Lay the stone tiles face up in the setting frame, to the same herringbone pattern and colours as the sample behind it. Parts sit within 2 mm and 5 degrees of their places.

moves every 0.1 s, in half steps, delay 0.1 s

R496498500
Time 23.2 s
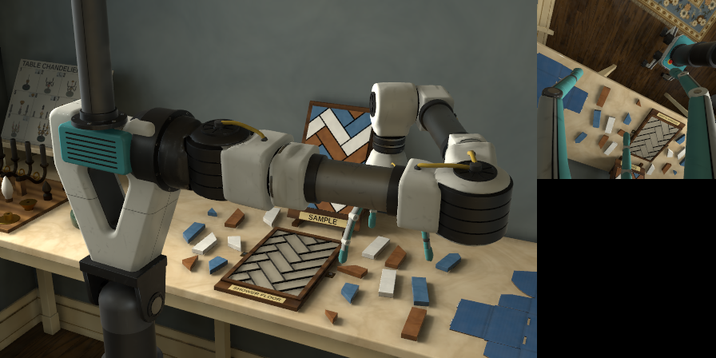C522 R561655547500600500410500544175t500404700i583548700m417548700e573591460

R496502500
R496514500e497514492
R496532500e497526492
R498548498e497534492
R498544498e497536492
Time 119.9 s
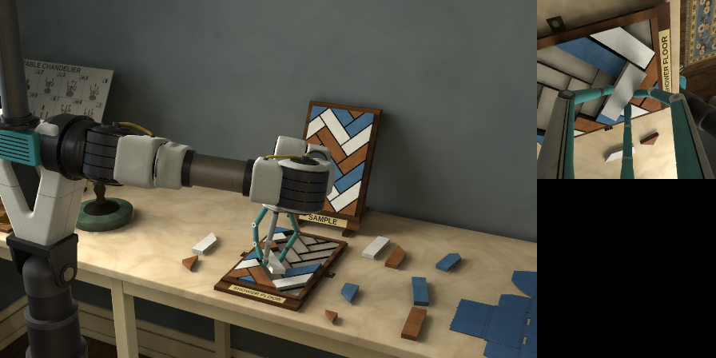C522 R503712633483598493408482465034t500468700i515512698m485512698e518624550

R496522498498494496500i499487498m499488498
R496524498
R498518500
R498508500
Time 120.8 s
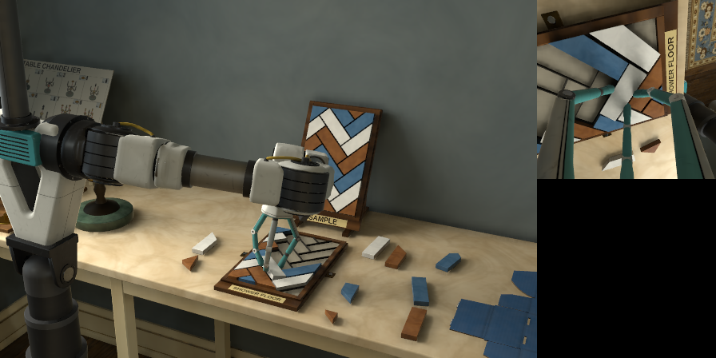C522 R503717633485599492409483463034t500468700i515512698m484511697e518625552

Rt500499500i501500500m499500500
Rt500499500i502500500m498501500
R498494500t500498500i503500500m497501500
R498492500t500498500i503501500m497501500
R496486500t500492500i513506501m488506501
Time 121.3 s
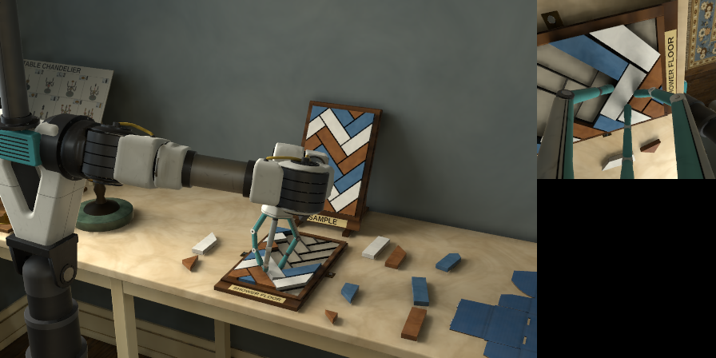C522 R503716633485599492409483463039t500465700i516513698m482513698e518625552

R496478498t500488499i519508501m483508501
R496462498502500494500t500492500i516507501m485507501
R496452498507500488500t500498500
R492460497512500479500t500502500i503501500
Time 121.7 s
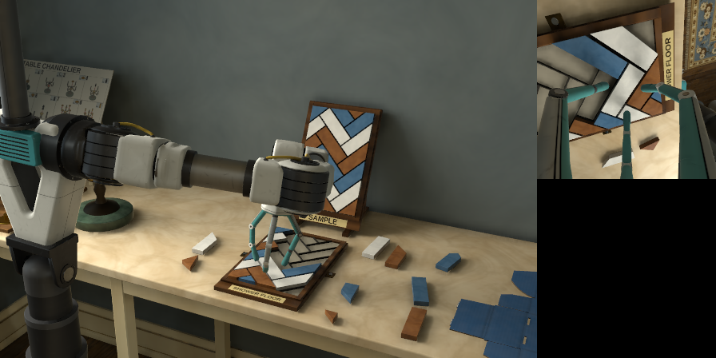C522 R503714632485599492409484463071t500454699i534521699m466520699e518625551

R490476495514500473500t500502500m498500501
R492490497512500479500
R494494498t500501500
hold
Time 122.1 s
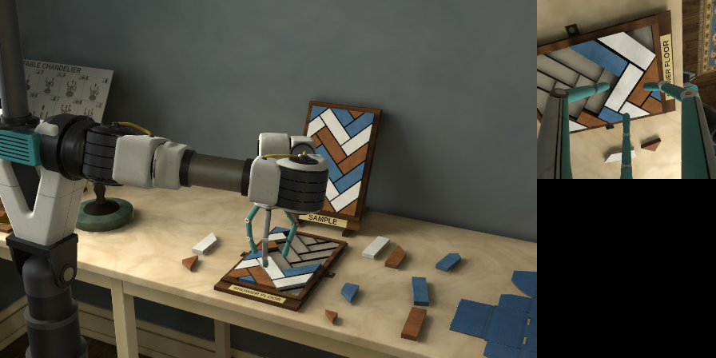C522 R503709632497600498407496462074t500456699i537522699m462522700e518622547

hold
hold
hold
B500496500
R498498500 B499489500
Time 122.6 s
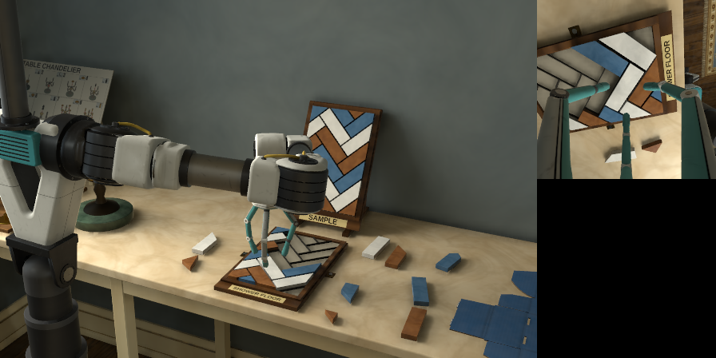C522 R503709632500600500407500462074t500457699i537522699m462521700e518622546

B499480500
B499472500
B499464500
R502500496500500500500 B498457500
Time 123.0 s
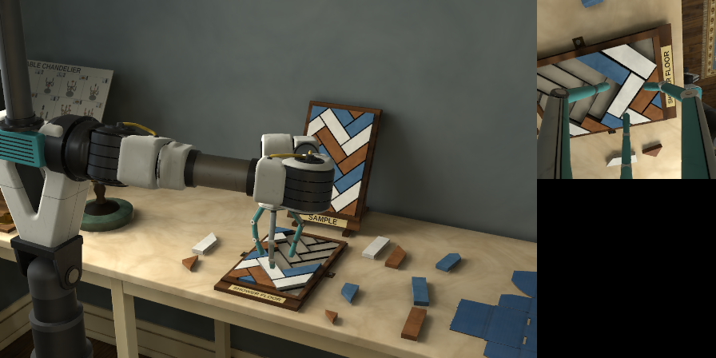C522 R509708629500600500407500462074t500457699i537522699m462521700e524622542

B498452500
B498448500
B497444500
B497441500
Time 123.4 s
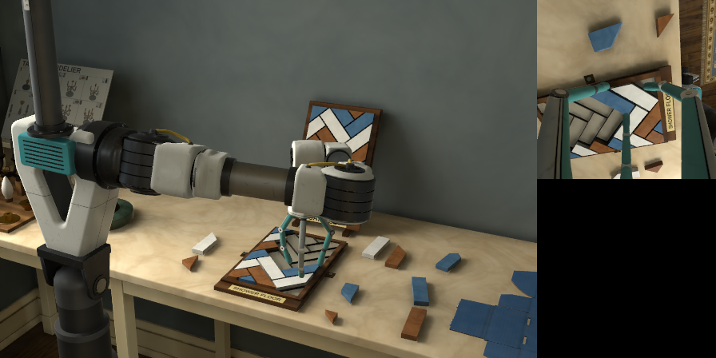C522 R528709619500600500407500462074t500457699i537522699m462521700e543622532

B497439500
B497438500
B497439500
B498440500
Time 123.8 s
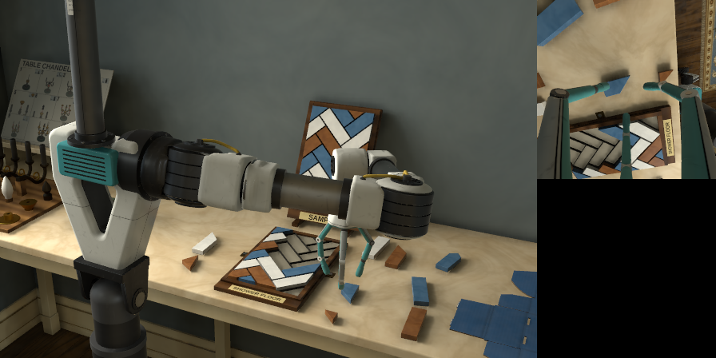C522 R552709606500600500407500462074t500457699i537522699m462521700e566622519

B498442500
B498446500
B498451499
B498456499
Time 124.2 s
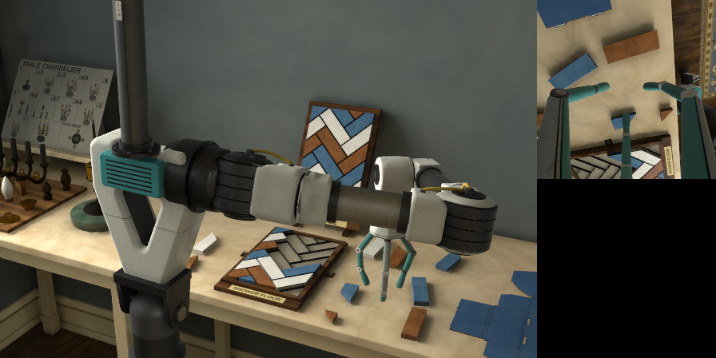C522 R575709593500600500407500462074t500457699i537522699m462521700e589622507

R494496502 B498462500
B498469500
B499476500
B499484500
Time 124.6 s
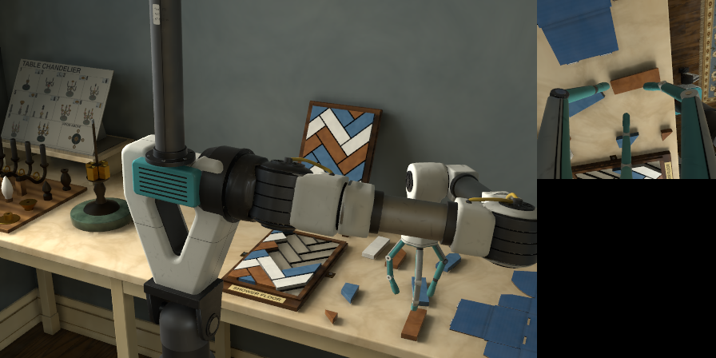C522 R590709585500600500407500462074t500457699i537522699m462521700e604622499

B500493500
hold
hold
hold
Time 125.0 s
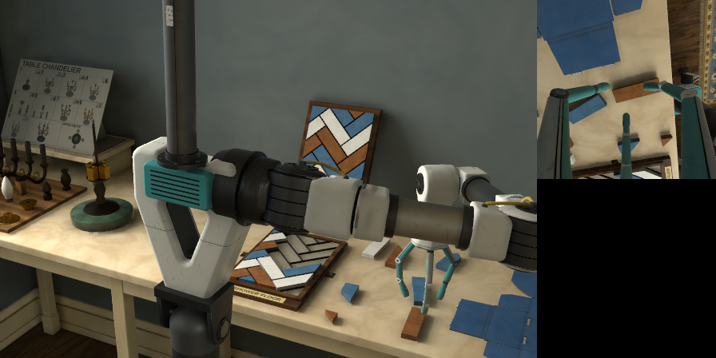C522 R593709583500600500407500462074t500457699i537522699m462521700e608622497

hold
hold
R505504516500508500500 B500500500
R507508541500520500500
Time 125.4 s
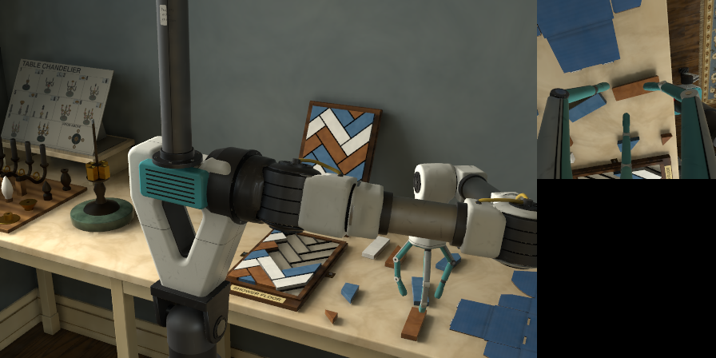C522 R593709583500600500407500462074t500457699i537522699m462521700e607622497

R512510577500536500500
R519514604500550500500
R523524622500558500500
R523536624500558498500
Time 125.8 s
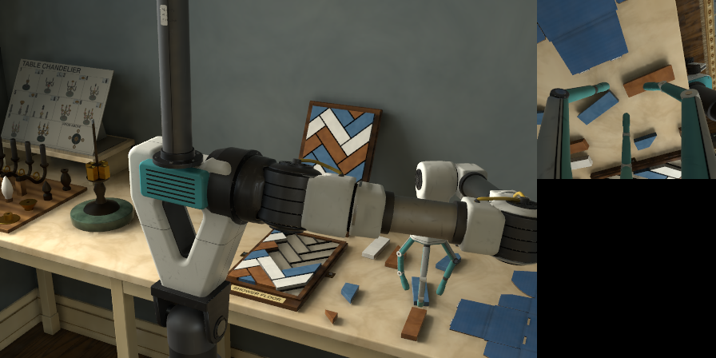C522 R595711593500600500402499479074t500457699i537522699m462521700e608625507

R519538604500548498500
R513532575502536498500
R507518541502522498500
R501508516
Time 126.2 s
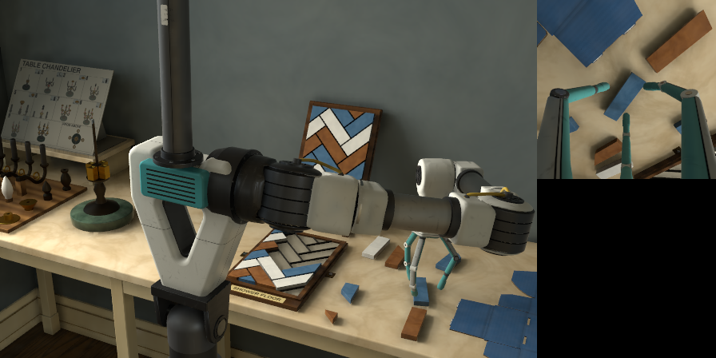C522 R599717612499600499400499508074t500457699i537522699m462521700e608631524

hold
hold
hold
hold
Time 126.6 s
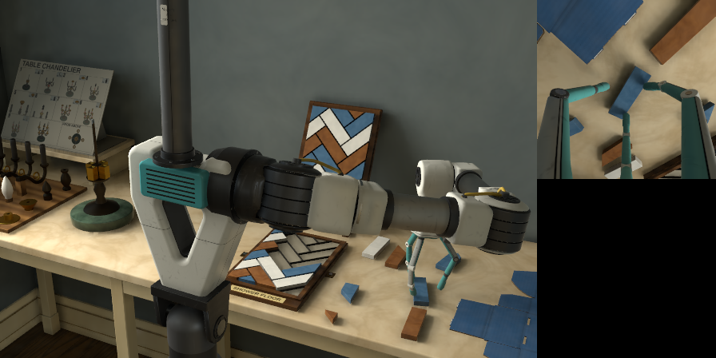C522 R600718614500600500401500512074t500457699i537522699m462521700e607632526

R492496499
R486496499
R484496501
R484496499
R488498499
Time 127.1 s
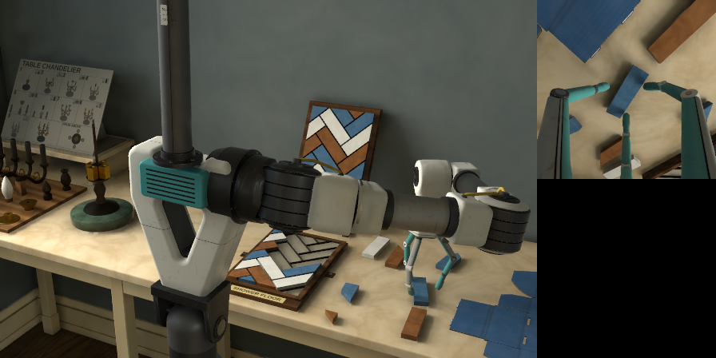C522 R598718614500600500401500512074t500457699i537522699m462521700e607632526

hold
hold
hold
R496510500t500503500i498499501m503499500
R496520500t500508500i493496501m508496500
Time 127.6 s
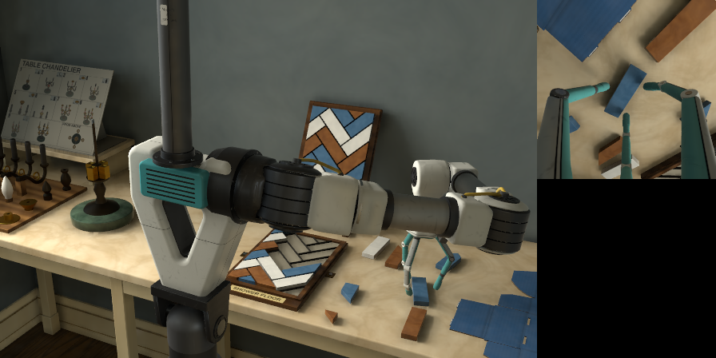C522 R597718614500600500401500512073t500457699i537522699m462521700e607632527

R498520498t500512500i490494500m511494499
Rt500512500i489494500m511494500
Rt500512500i489494500m511494500
Rt500501500i499499500m501499500
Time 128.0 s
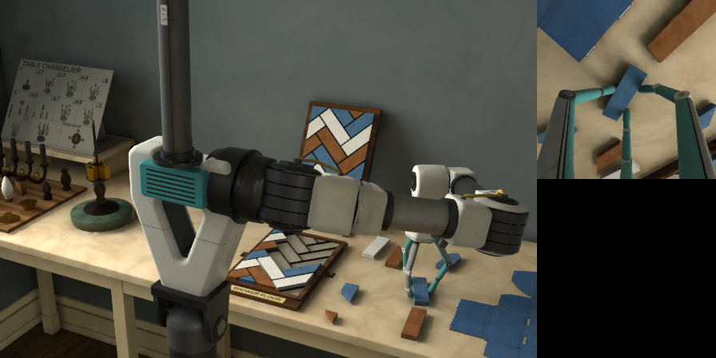C522 R597721614500600500401500512048t500470700i526516700m474516700e607633527

R496498500t500505498i496495498m505495498
Rt500511496i490490495m510491495
Rt500515496i486489495m513489495
Ri489490496
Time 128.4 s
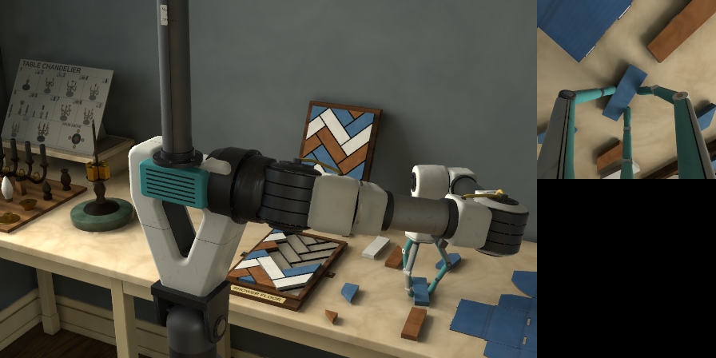C522 R597721614500600500401500512041t500470699i521514698m479515698e607633527

Rt500516496i492489497m509489497
R498496498502498500500i494488498m507488498
Rm506488498e502492496
Ri495487497m505487497
R498490500
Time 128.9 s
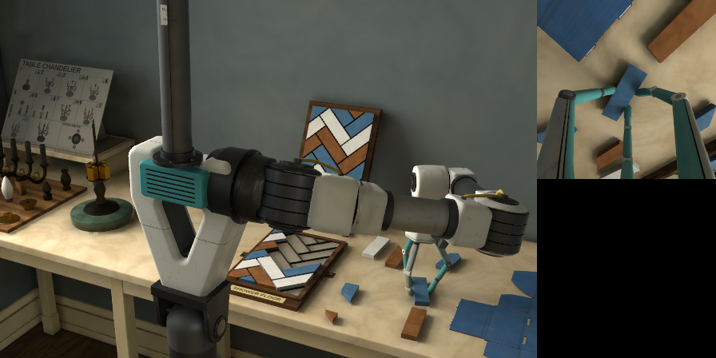C522 R597721614500600500401500512038t500470699i519514698m481514698e607633526

R496480502
R490460503i496487497m504487497
R475442506500498500500
R441436518498492502500i497488497m503487497
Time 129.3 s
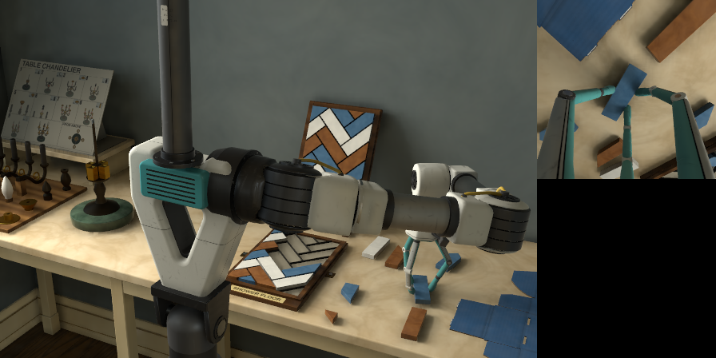C522 R597719614500600501401500512038t500469699i519513698m481513698e608631526

R403444533498484504500
R375464543498480506500i498488498
R362480546497478508500
R358492546497478508500
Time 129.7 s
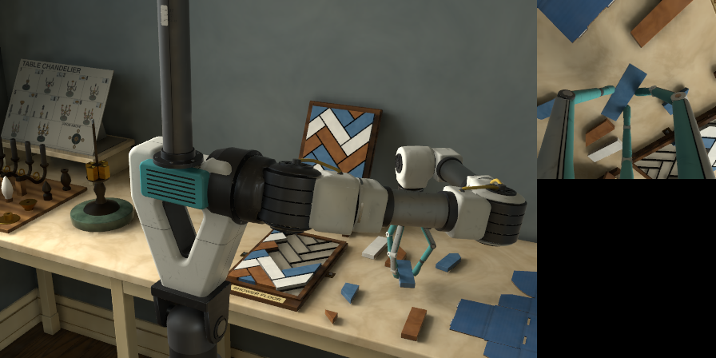C522 R584710619498600500400498505038t500469699i519513698m481512698e607630533

R358496546497478510500
R358498548497478510500e468516586
R358496548499478510500
R358496548499478508500
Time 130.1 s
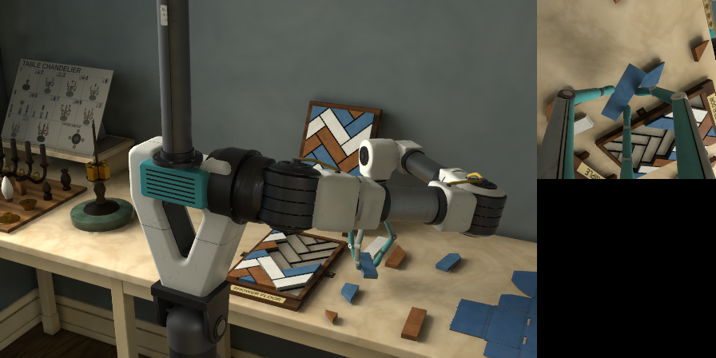C522 R561710627493600498401493492038t500469699i519512698m481512698e602633548

R358496546499478508500i488492496m511492496
R358498546499478510500
R358498546501478510500
R356502548501478510500t500516497i494489497m507490497
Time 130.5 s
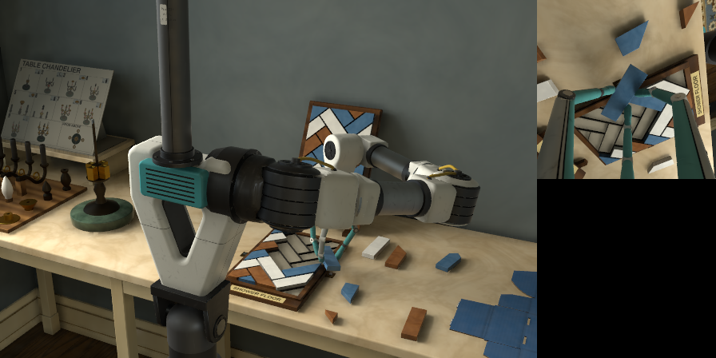C522 R537710635488599496403488479035t500470699i515514697m484514697e594636564

R362504546501480510500
R385506538501482508500i495488497m506489497
R418506526502488506500
R453504513i493491497m508491497
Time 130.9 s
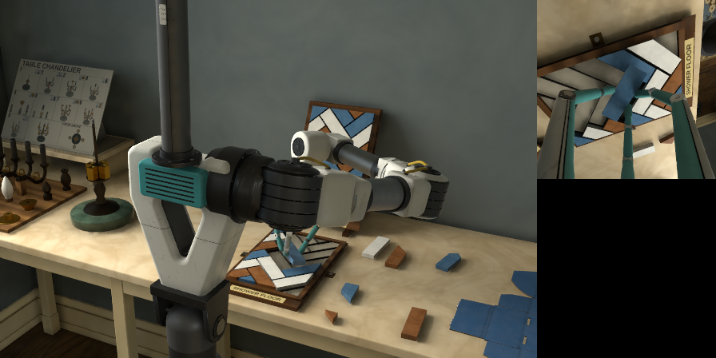C522 R515711643484598494407483468034t500470699i515513697m485513697e582640578

hold
hold
hold
hold
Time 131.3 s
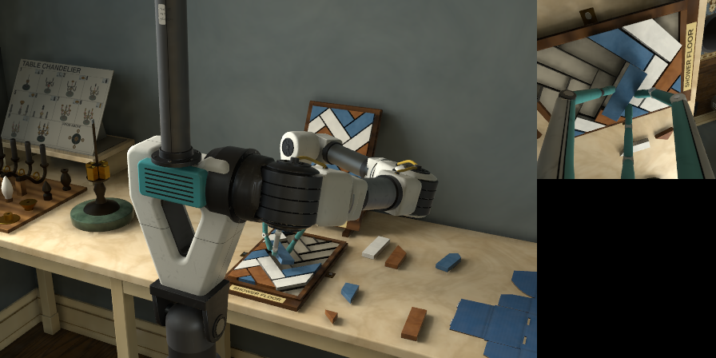C522 R509712645482598494408481465034t500470699i515514697m486514697e579641581

R496504504496498494500
R495512508495498492500i493490497m506490497
R495516508495498492500
R498518504
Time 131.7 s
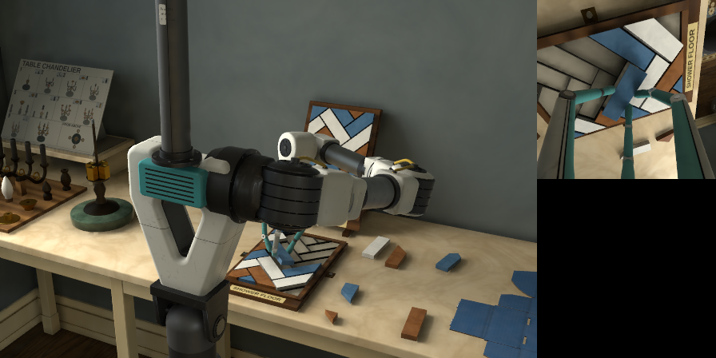C522 R509713646485599492408483465034t500470699i515514697m486514697e578641583

R498516500
R498514498
R498508498
hold
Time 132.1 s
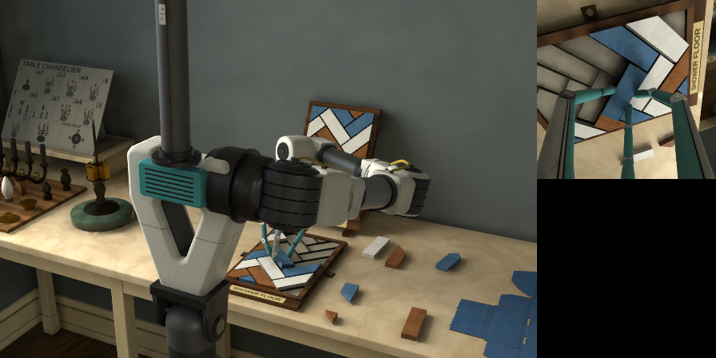C522 R509716646486599491408484465034t500470699i515514697m486514697e576641584

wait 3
R498498500
hold
Rt500516496m505489497
R498498498
hold
Ri493491497m506491497
hold
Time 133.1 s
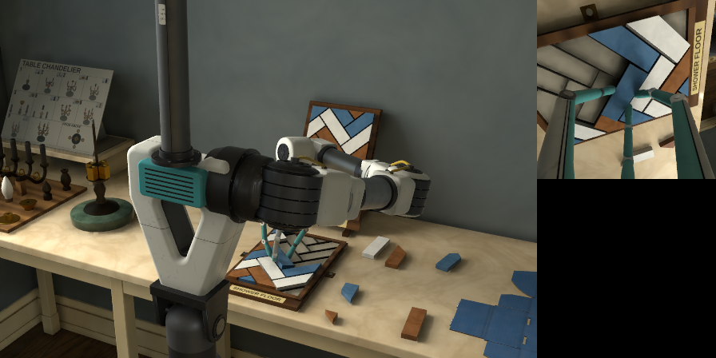C522 R509717646486599491408484465034t500470699i515514697m485514697e576642584

hold
Rt500508499i497495499m503495499
Rt500499500i500499500m500500501
Ri501500500m499500500
Rt500499500i502501500m498501500
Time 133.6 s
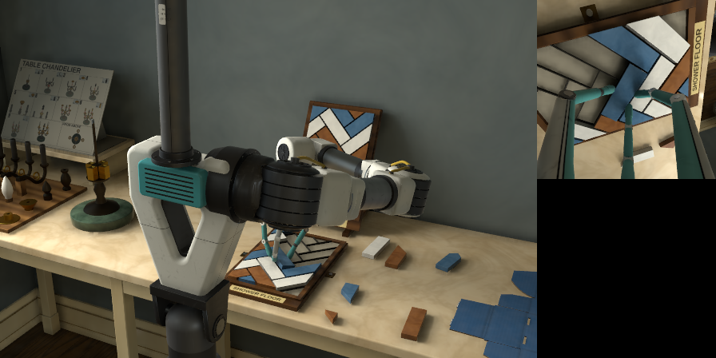C522 R509717646486599491408484465036t500468700i515514698m485514697e576642584

R498496500t500499500i502501500m497501500
R498494500t500498500i503501500m497501500
R498488500t500492500i512505501m488505501
R498480498t500487500i518507502m482507502
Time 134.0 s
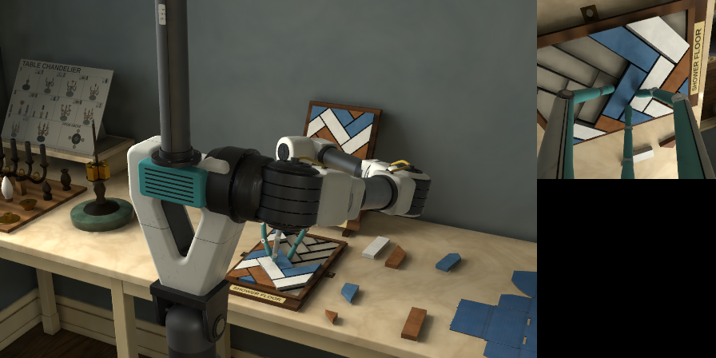C522 R510716646486599491408484465042t500466700i518516698m482515697e576642584

R502470494500496500500t500491500i516505502m484506502
R513466485502486500500t500497500m491503501
R543474461506462500500t500501500
R575484435510436501500i502500500m498500500
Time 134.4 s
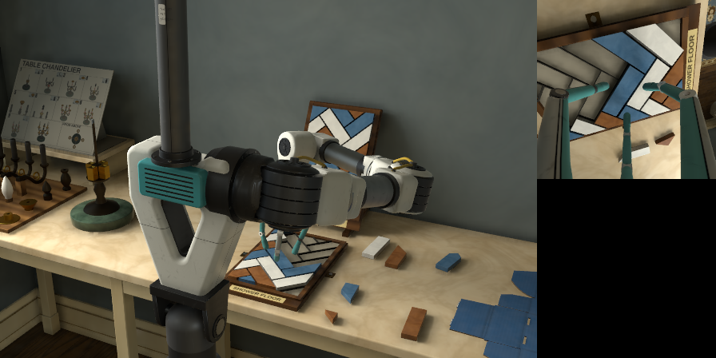C522 R511712644487599491410484460073t500456700i536522700m464522699e577640583

R598492415514416501500
R609496408514408503500
R611498404514404503500
R611498404512404501500e577476377
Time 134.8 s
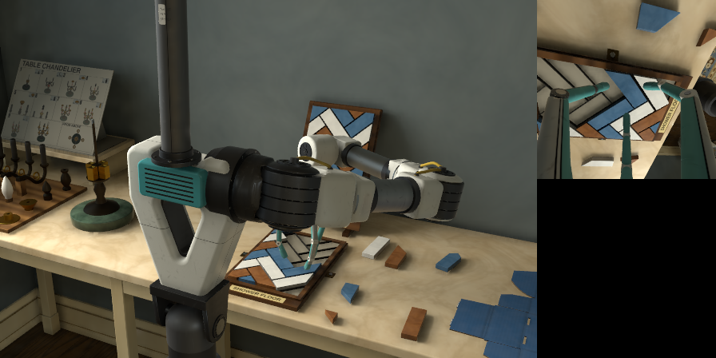C522 R525711633489599493432488428074t500456700i537521700m463522699e590637570

R609498404512402499500e569470375
R609496404510402499500
R609498404510402499500
R611498404508402499500
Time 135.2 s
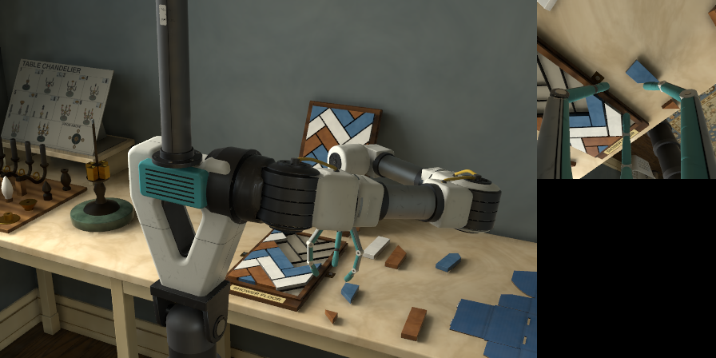C522 R546711615492600496488495401074t500456700i537521700m463522699e602633549

R611498404508402499500
R611498406508402497500
R611498406508402497500
R611500404506402496500
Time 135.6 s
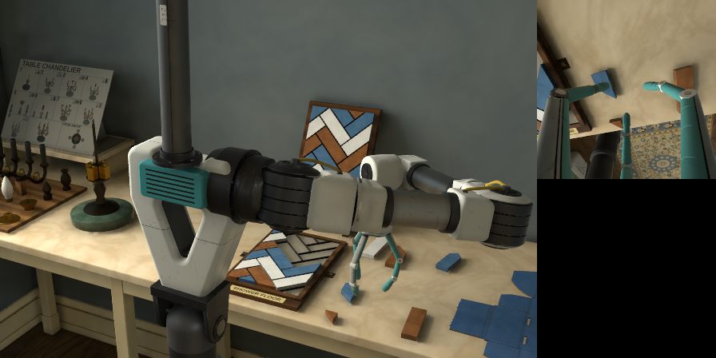C522 R566711599495600498542500409074t500456700i537521700m463522699e608628525

R609512404504400496500
R607528407504404494500
R588536424504420496500
R564534444502442496500
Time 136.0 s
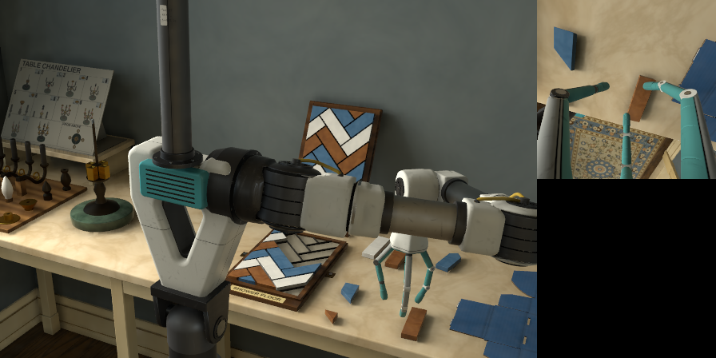C522 R584714584498600499584501445074t500456700i537521700m463522699e608624502

R534520468500466498500
R513510485500484498500
hold
hold
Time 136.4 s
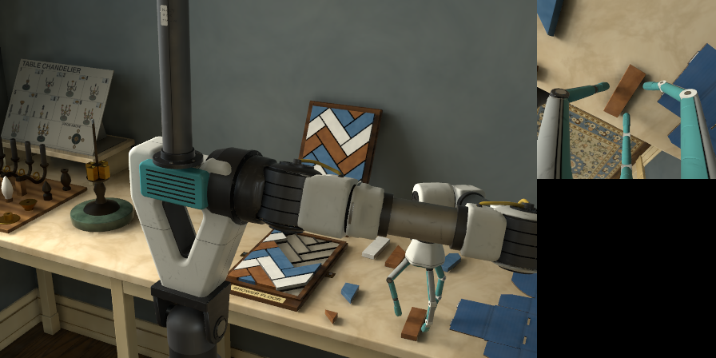C522 R591718578499600500593501463074t500456700i537521700m463522699e606623494

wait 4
R498496502
hold
hold
hold
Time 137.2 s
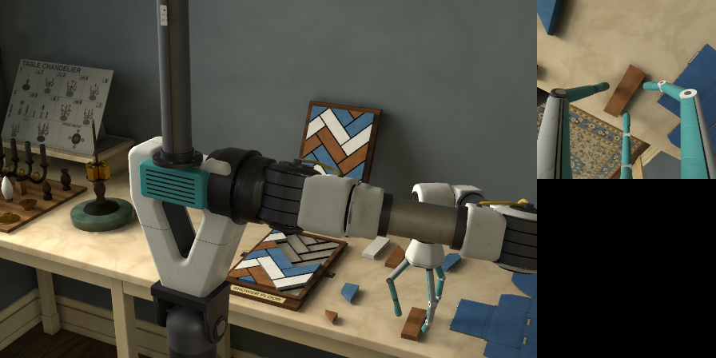C522 R591718578499600500593501463074t500456700i537521700m463522699e606623494

hold
R494510498t500506500i495497500m505497500
R492522497t500511500i490494500m509494500
R492522497t500512500i489494500m510494500
R496514498t500512500i489494500m510494500
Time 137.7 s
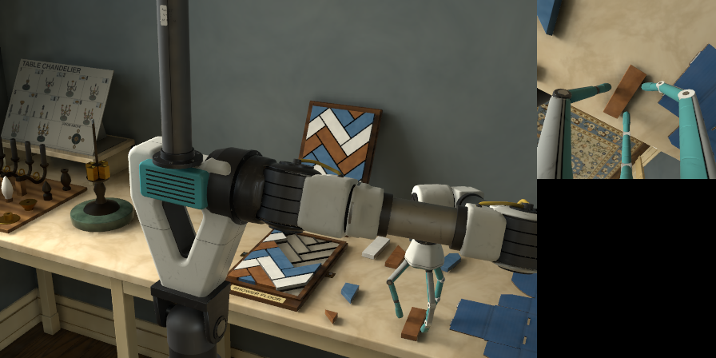C522 R590719578499600500593501463062t500463700i533519700m467519699e606623494

R496504498t500512500i489494500m510494500
Rt500503499i497498499m502498499
Rt500508497i494493497m506494497
Rt500513495i488489494m512489495
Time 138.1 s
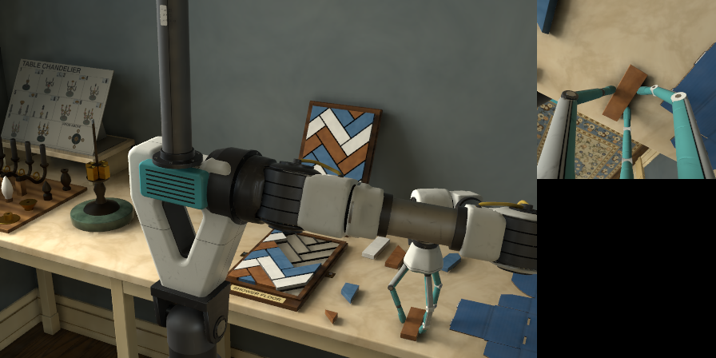C522 R590721578499600500593501463045t500471700i523516701m476516700e607623495

Rt500515496i487488495m513488496
Ri490488496m510489497
Rt500514496i494489497m506489497
Ri495488497
hold
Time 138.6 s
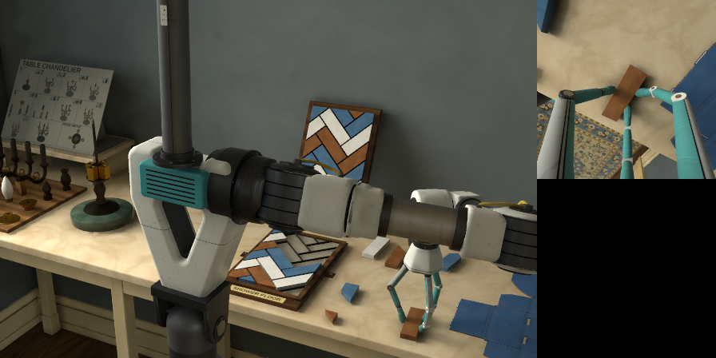C522 R590722578499600500593501463038t500470699i518514698m481514698e607623495

Ri489491497m510492497
R498490500
R496480500
R492460505t500514497i494490497m506491497
